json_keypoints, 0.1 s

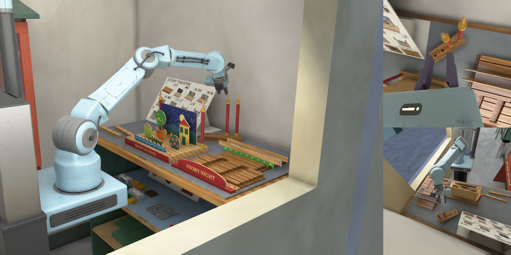R 835 72 257, 59 22 -78, 35 -94 1, 26. Camera -467 -1150 603, 64 71 -28, 75 -67 1
{"arm": {"points": [763.8, 46.0, 350.1, 826.9, 93.5, 256.9, 843.1, 50.4, 257.2]}}

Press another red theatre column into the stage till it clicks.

{"arm": {"points": [777.0, 52.2, 345.7, 844.4, 96.1, 253.7, 857.9, 52.2, 254.1]}}
